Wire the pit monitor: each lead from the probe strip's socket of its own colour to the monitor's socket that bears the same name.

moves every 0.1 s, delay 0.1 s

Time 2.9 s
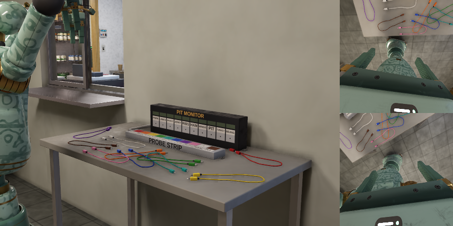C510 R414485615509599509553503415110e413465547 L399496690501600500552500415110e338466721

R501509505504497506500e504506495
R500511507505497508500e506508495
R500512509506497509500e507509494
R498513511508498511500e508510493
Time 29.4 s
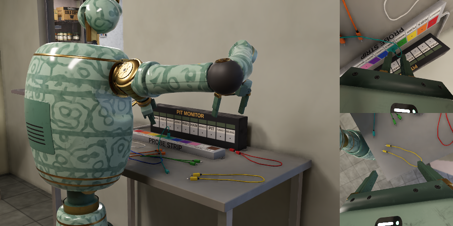C510 R554558580485596525585500553110e539518499 L484587700526579556487446583023e414519709

L485502489500510517500
L485502489500510516500
L485502490500510516500
L485502490499510516500
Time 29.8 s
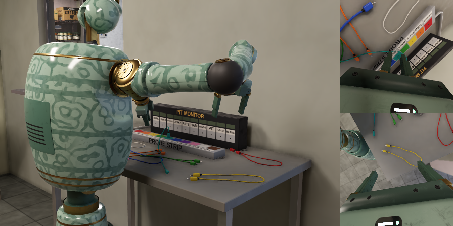C510 R554558580485596525585500553110e539518499 L477588696515584553513445583023e416515708

L484502489498510516500
L484503489498510516500
L485504490498510516500
L486505490497510515500
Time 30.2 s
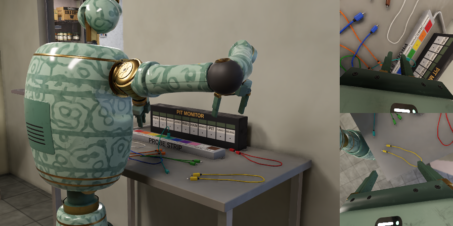C510 R554558580485596525585500553110e539518499 L470590691502586550538453580023e418513707

L487507491496510515500
L487509492496511516500
L488510492496511516500
L489512493496511515500
